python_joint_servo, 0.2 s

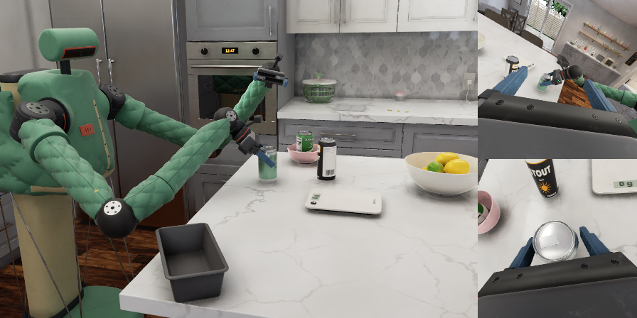R joints 62 28 -53 108 -145 85 44, 883 -36 81, 71 18 -69, 25 -97 0, 84. L joints 50 34 -8 99 -70 74 -20, 815 263 317, 23 -97 -7, -95 -24 22, 110. Torso joints 596. Camera 1238 -1597 552, -28 92 -28, 96 28 -2
right.servo_j([1.082, 0.491, -0.922, 1.878, -2.528, 1.491, 0.776])
right.gripper.move(0.084)
left.servo_j([0.875, 0.598, -0.131, 1.736, -1.227, 1.297, -0.352])
left.gripper.move(0.110)
torso.move(0.596)

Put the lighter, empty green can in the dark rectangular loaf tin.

right.servo_j([1.078, 0.490, -0.925, 1.871, -2.534, 1.481, 0.775])
